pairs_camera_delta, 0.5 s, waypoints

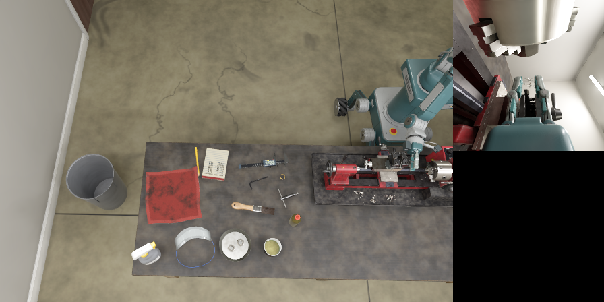R 769 65 1468, -22 91 -35, -1 -36 -93, 19. Base. Camera 2437, 0 -37 -93

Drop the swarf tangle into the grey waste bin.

position x=+8 y=-105 z=-17 rotation rx=+11.5 ry=+28.9 rz=+7.3 grip=-10 | base forward=+0 left=+0 turn_left=+0.0
